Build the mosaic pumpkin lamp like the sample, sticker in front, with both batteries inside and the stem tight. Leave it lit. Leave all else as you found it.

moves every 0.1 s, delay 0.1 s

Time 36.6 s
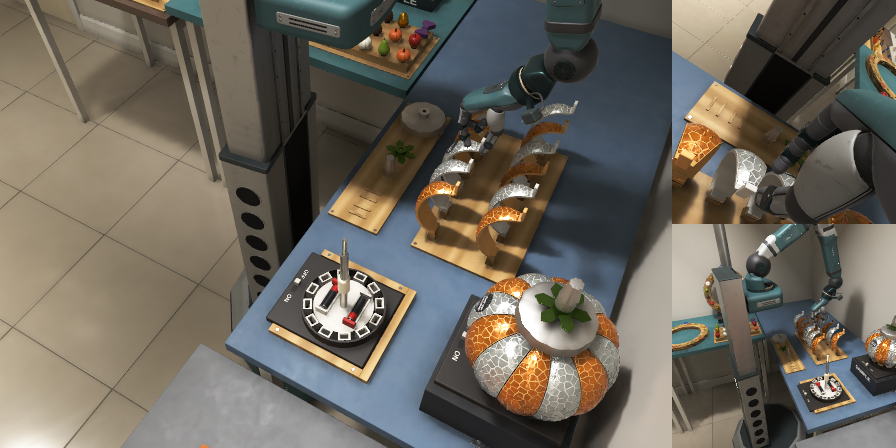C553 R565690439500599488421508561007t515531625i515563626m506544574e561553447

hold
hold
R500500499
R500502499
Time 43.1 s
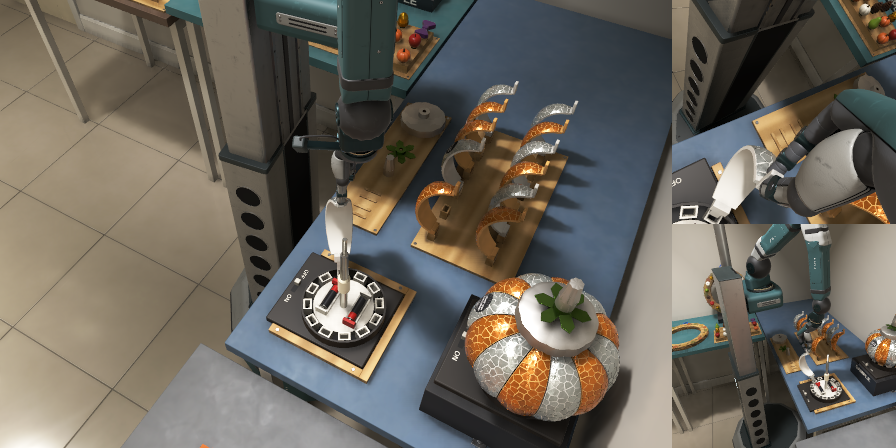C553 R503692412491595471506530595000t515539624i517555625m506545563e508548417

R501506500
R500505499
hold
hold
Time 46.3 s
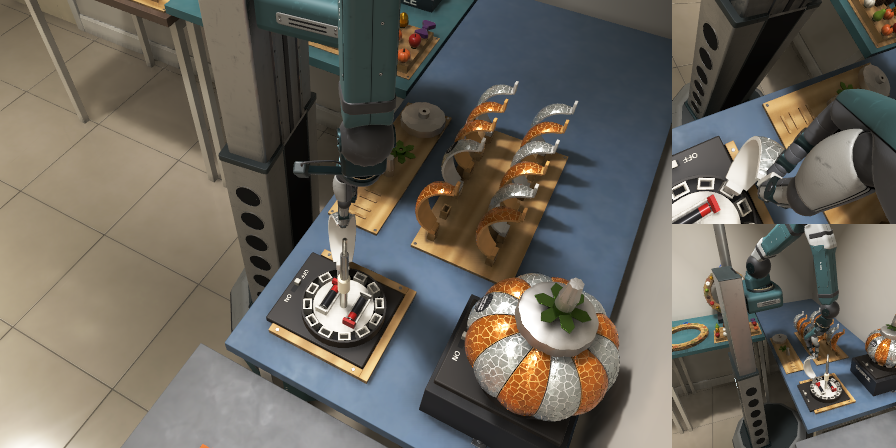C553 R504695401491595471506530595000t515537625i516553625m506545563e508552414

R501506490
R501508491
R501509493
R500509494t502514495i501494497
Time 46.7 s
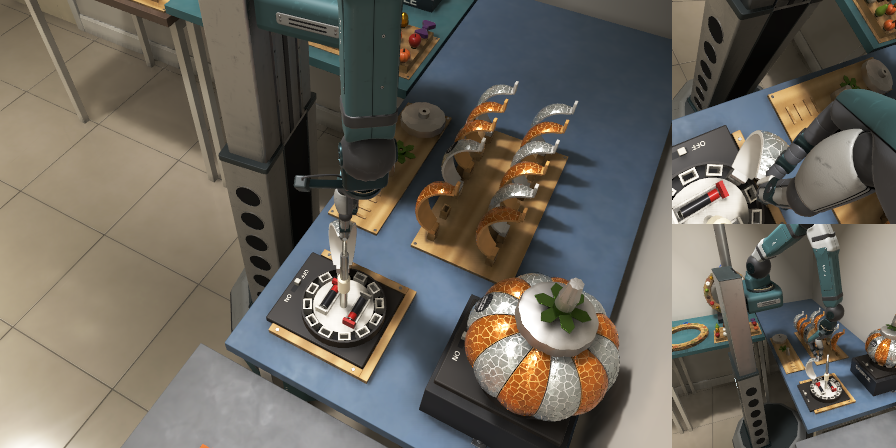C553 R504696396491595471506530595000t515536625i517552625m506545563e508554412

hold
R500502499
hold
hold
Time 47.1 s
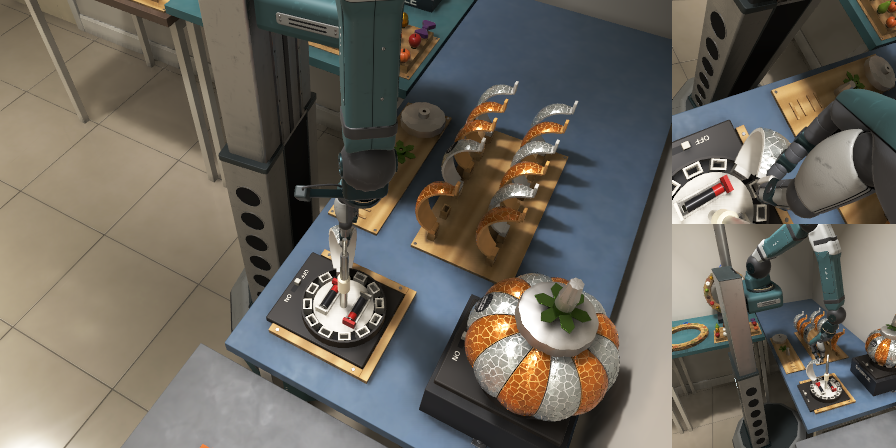C553 R504699395491595471506529595000t515536625i517552624m506545563e508557411

R500500500t501507498i500497499
R500499500t500500501i500500501
R500498500t500498500i500502500
R500496500t500496500i499504500
R500494500t500495499i499507500m500500502
R500492501500501500500t500496499i499509500m500497504
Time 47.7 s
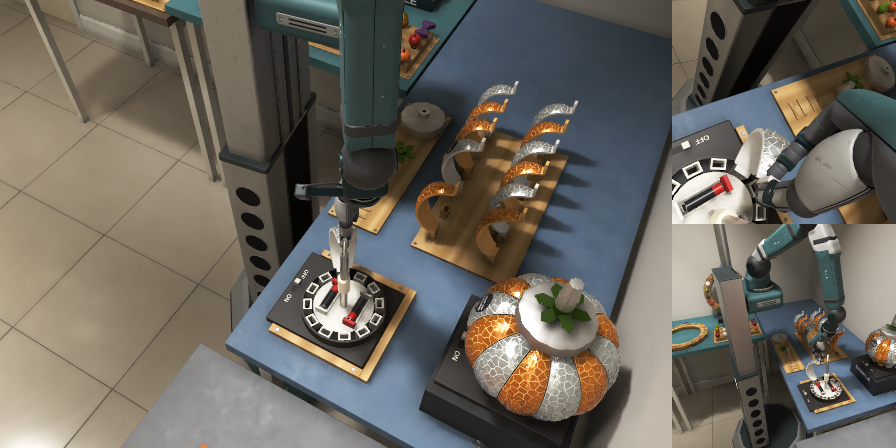C553 R505698395491595471506530595001t515533626i516554625m506545563e508556411

R502486507499505502500t500499499i499506500m500500505
R505480514498511505500m500498506
R510481524496522509500i500501501m500502505
R514486529495531513500m500500506
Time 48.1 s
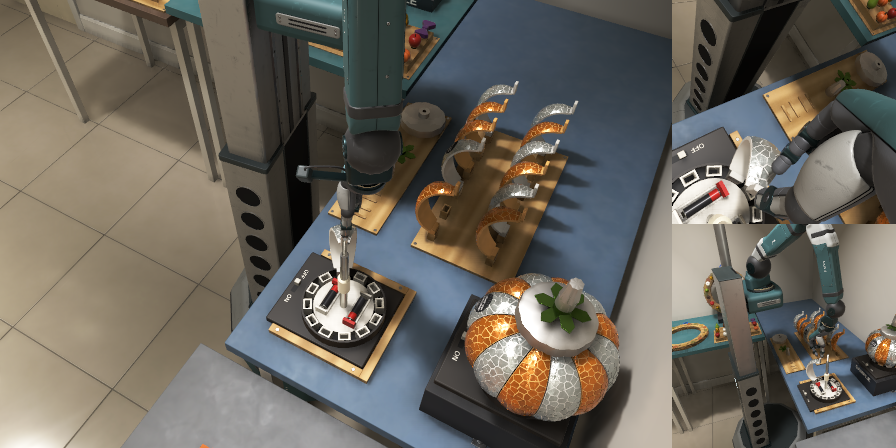C553 R505691398485594470512532594008t515530624i515562625m507544568e509550415

R517493521496537515500
R517499509498539515500
R516502502498540516500
R515503501498542516500m500500501
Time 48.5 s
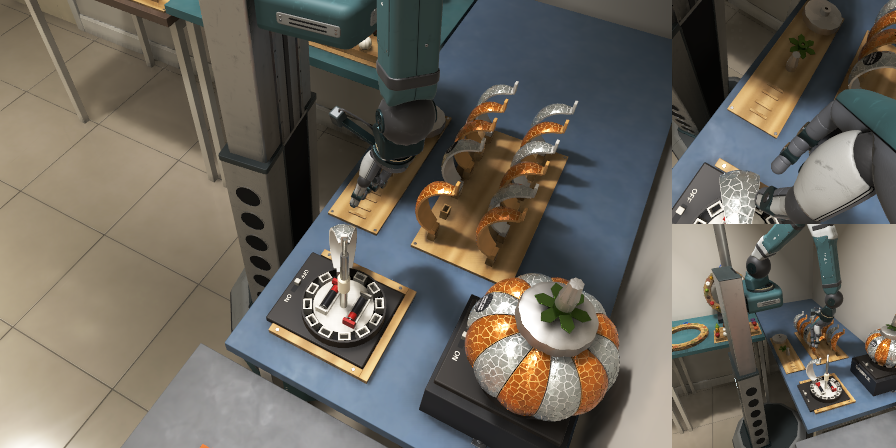C553 R512687407452586481550544575008t515531624i516562626m507543573e518547420

R515502501497543516500
R514502501496544516500
R513502500496545517500
R512503499496545517500
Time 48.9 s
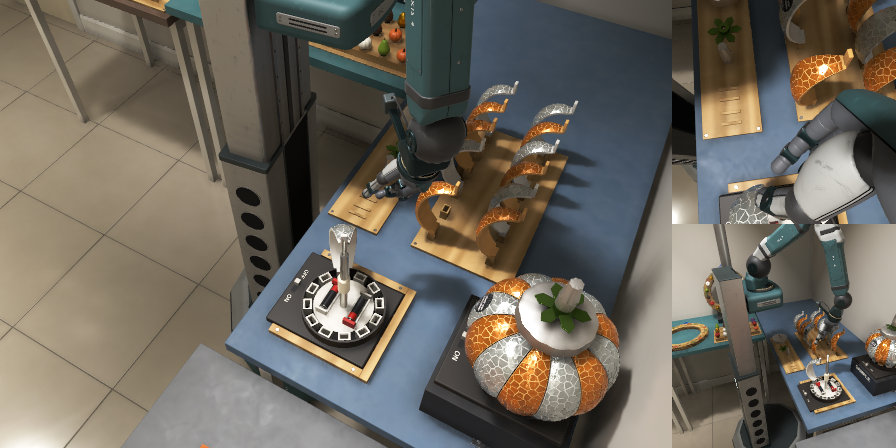C553 R519688409431571517572562531008t515531624i516562626m507543574e523551418

R512502500496546517500
R512502501495546518500
R511502501495546518500
R511501502495547519500
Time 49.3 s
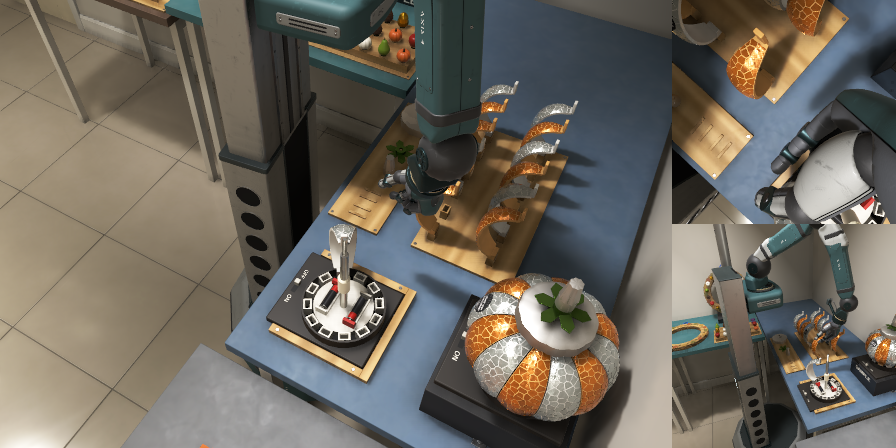C553 R525688411442555560556581480008t515531624i516562626m507543574e525555415

R510501503495546519500
R510501503495545519500
R511500504494545520500
R511500505494544520500
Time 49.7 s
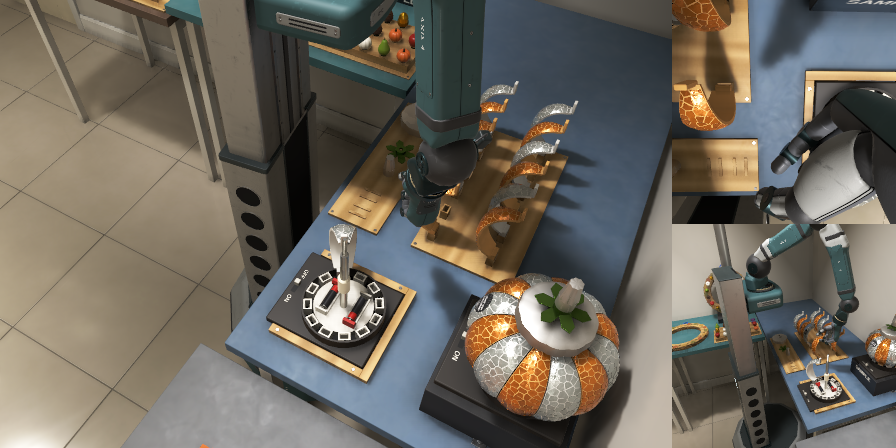C553 R531688413479549585504587451008t515531624i516562626m507543574e525556415

R511500506494543520500
R511499507494542521500
R512499507493541521500
R513499508493539521500
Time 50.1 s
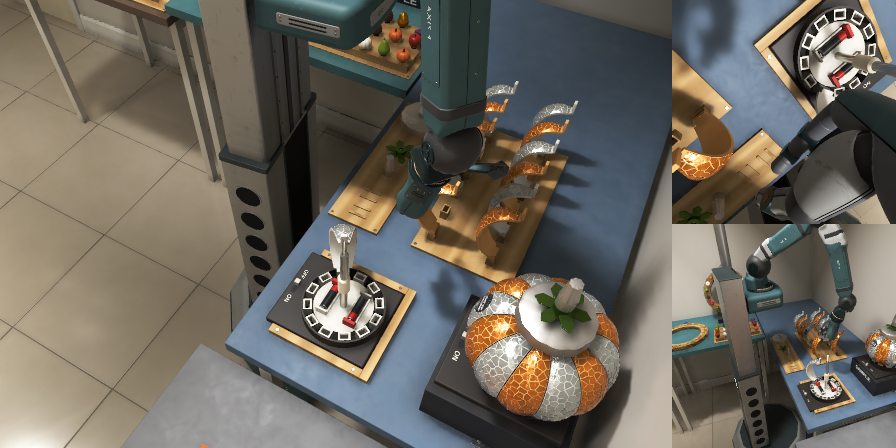C553 R537689415519556580447575460008t515531624i516562626m507543574e527554417

R514498508492538521500
R514498508491536521500
R515499508491535521500
R515499508490535521500
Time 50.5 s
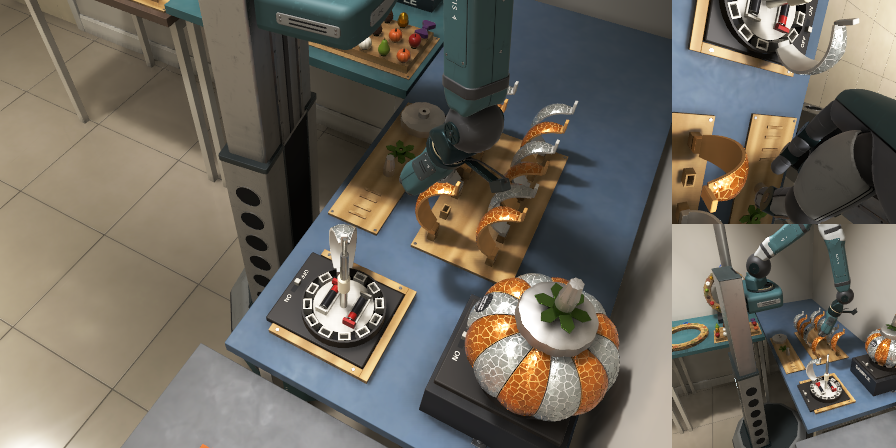C553 R544689418538575554413549494008t515531624i516562626m507543574e533551422

R516499508489534521500
R516498509488533520500
R515497510487531519500
R514497510487527517500
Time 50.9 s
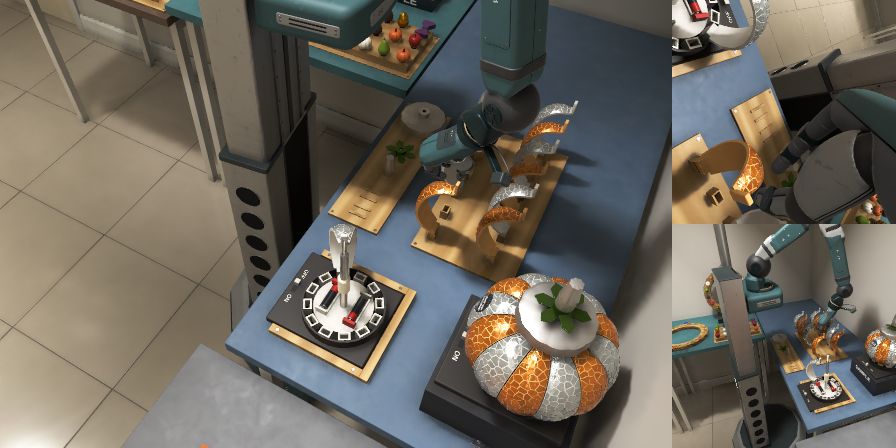C553 R551689420531593521409522536008t515531624i516562626m507543574e542550429

R510504507491518511500
R505512504495510506500
R501510501
R499503499
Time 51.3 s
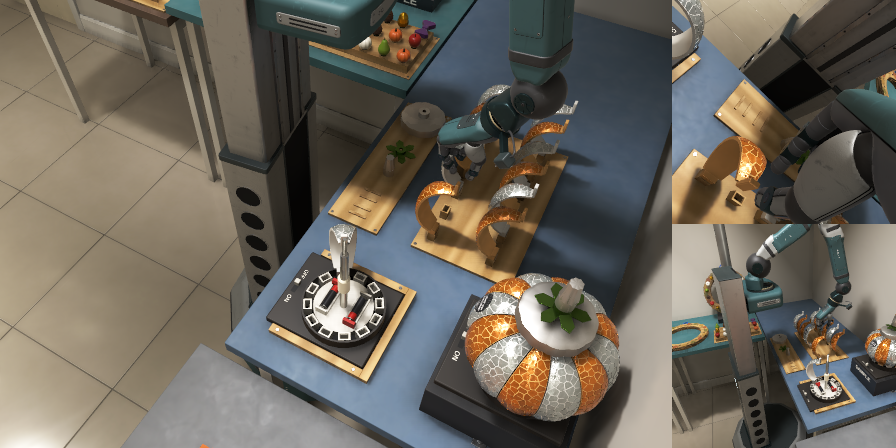C553 R556691423517599500420513558008t515531624i516562626m507543574e549553433

hold
hold
R500508500
R501516500500499499500
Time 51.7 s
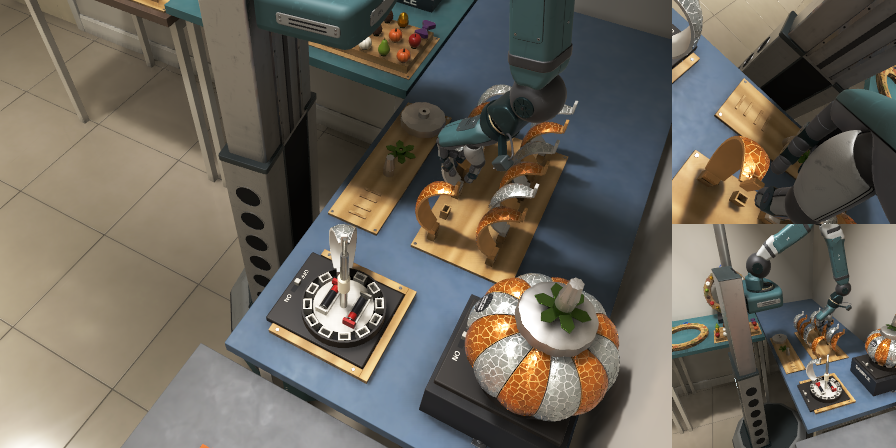C553 R555692423517599500420513559008t515531624i516562626m507543574e549553432

R501517500
R500515501
R500508501
R500502500500500500500
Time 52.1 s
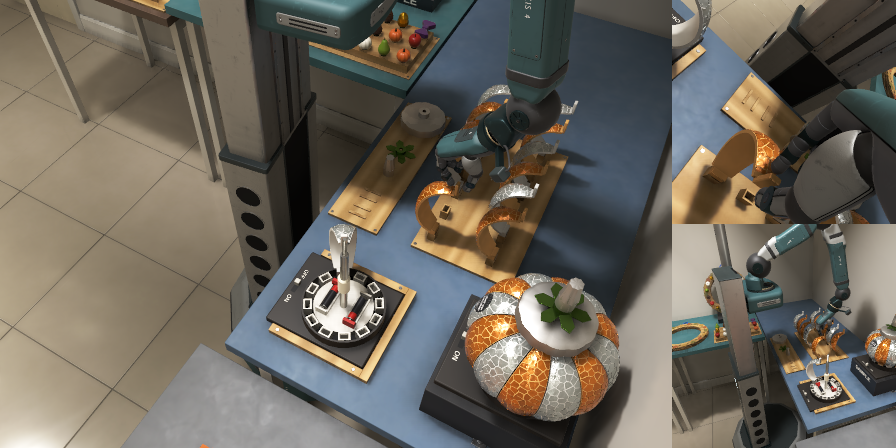C553 R556698423517599500420514558008t515531624i516562626m507543574e552559430

R500500500
Rt500505500i500494500
hold
Rt500505500i501493500
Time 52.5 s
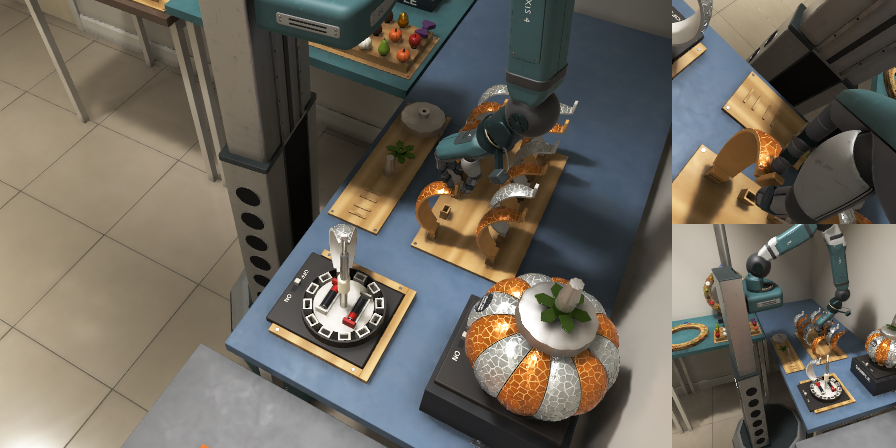C553 R556699423517599500420514558004t515533624i516560626m507543574e552559430

Rt500505500i501493500
Rt500504500i501494499
Rt500501500i500497499
Rt501505498i501495498m500500499
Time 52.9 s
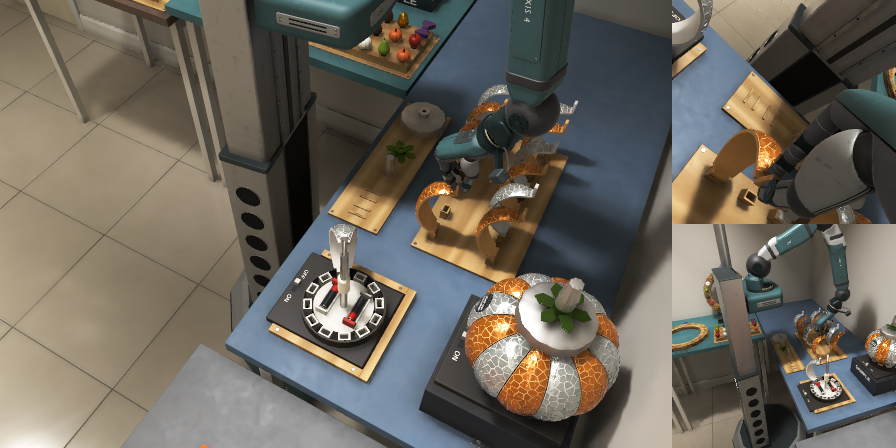C553 R556699424517599500420514558000t515536625i516554626m507543574e552559430

Rt501509497i502491497m500500497
Rt501511496i502489496
Rm500500497
Ri501489496m500500497
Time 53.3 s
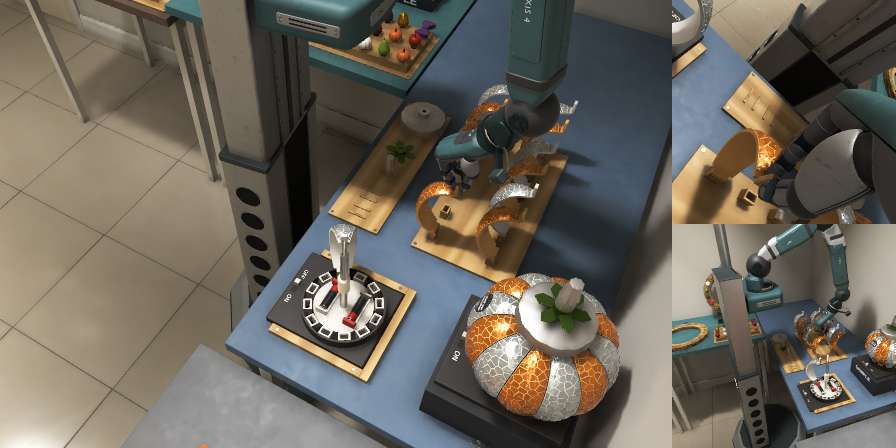C553 R556699424517599500420514558000t516537624i517554626m507544571e552559430

Rm500500497
Rm500500497
hold
Rm500500497
R500496500
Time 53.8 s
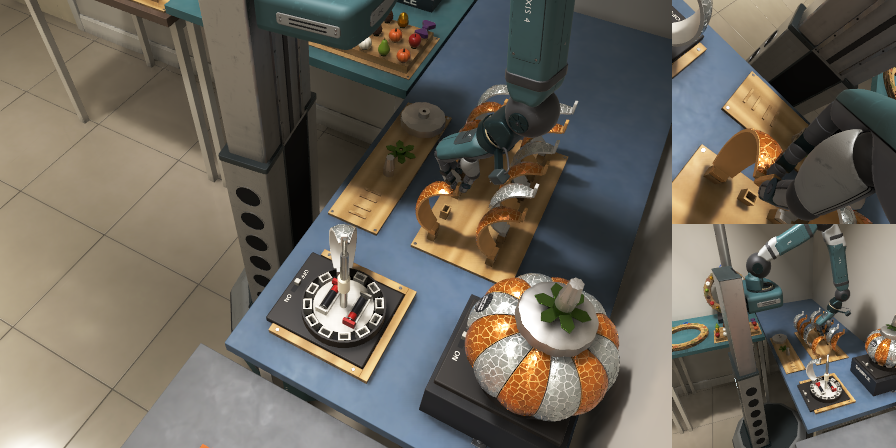C553 R556699424517599500420514558000t515537624i516554626m507544568e552559430

R501490500
R498488502m500500497
R492489505
R489491506500501500500
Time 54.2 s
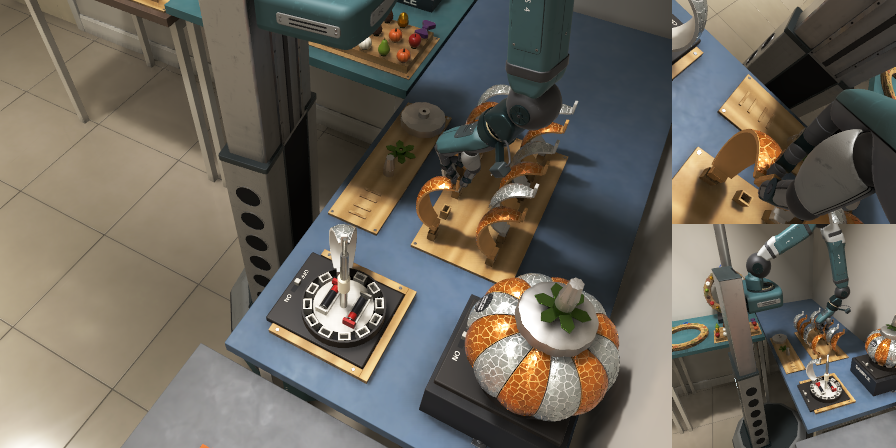C553 R555695424517599500420514558000t515537624i516553626m507544564e551556431

R487491507500502500500m500501499
R486487505
R484480503502501500500
R476478501503502499500
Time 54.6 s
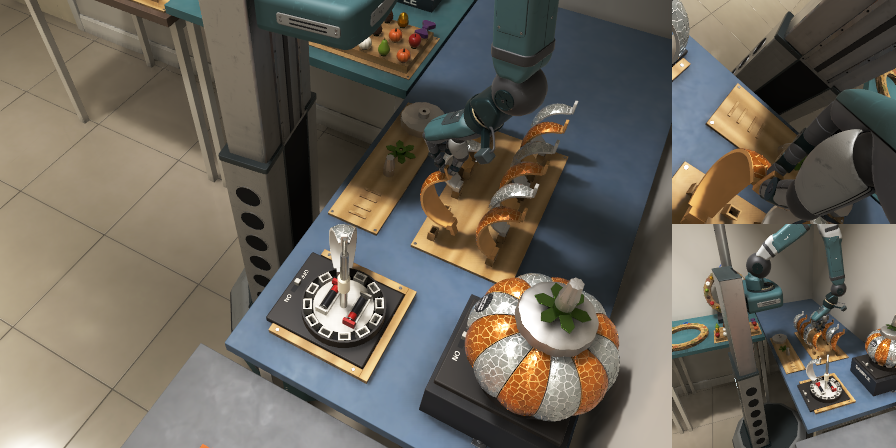C553 R549690427518598500421514560000t515538624i516554626m507545563e547551432

R464481498504505497500
R453489495503509496500
R446498495502513495500
R443504496500516494500
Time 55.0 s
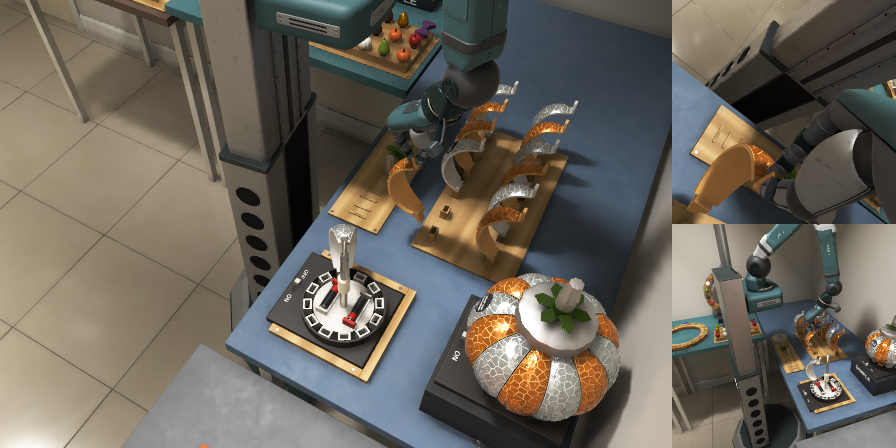C553 R532683425524597503429515568000t515538624i516554626m507545563e533543430

R443507497498518494500
R444509498497520495500
R444510499497521496500
R445508497496520496500
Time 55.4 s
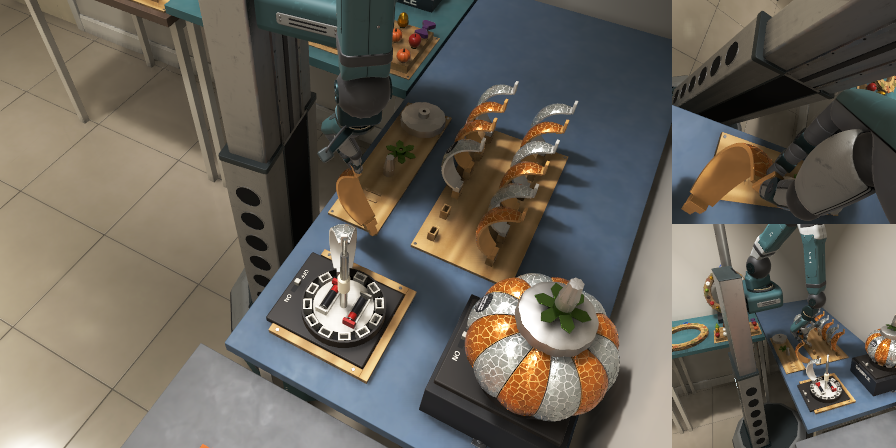C553 R506687424532594492453523585000t515538624i516554626m507545563e508542422

R447505495495517496500
R455502491493510496500
R468500486491501497500
R481500482491495498500
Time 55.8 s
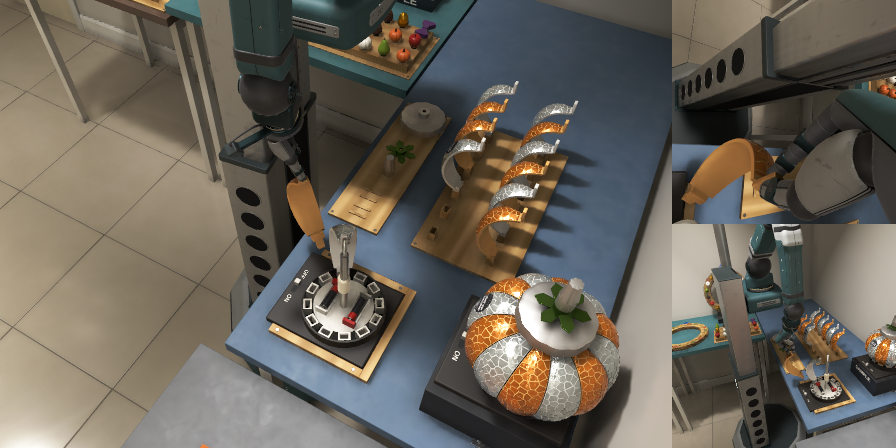C553 R483688421537590477472534590000t515538624i516554626m507545563e483543424

R494502482493492499500
R501503487496492500500
R503503493498496500500
R503502498
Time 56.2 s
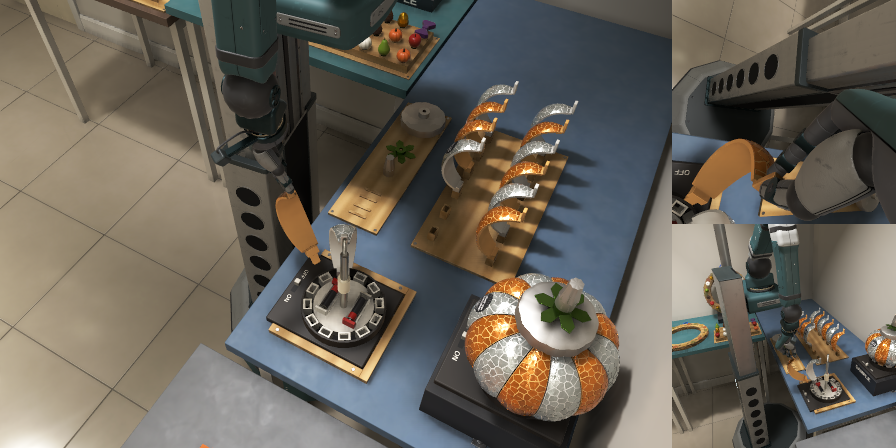C553 R480689415541587474464542583000t515538624i516554626m507545563e479544425

hold
R500500500
hold
hold
